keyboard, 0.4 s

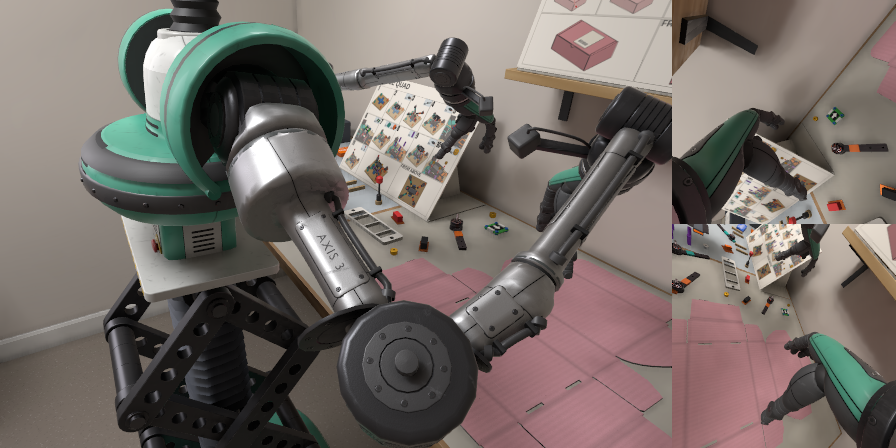R 296 311 521, 0 100 1, 19 -1 98, 96, tips 15 -12 123, 21 106 124, 4 106 125, -13 107 122, -28 104 102. L 266 303 900, -15 94 31, -91 0 -42, 96, tips 15 12 123, 24 -106 124, 7 -106 126, -10 -40 66, -21 -40 59. Base. Camera 494, 0 47 88, 100 1 0

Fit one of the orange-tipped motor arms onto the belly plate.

L> d3 f89 s2 x1
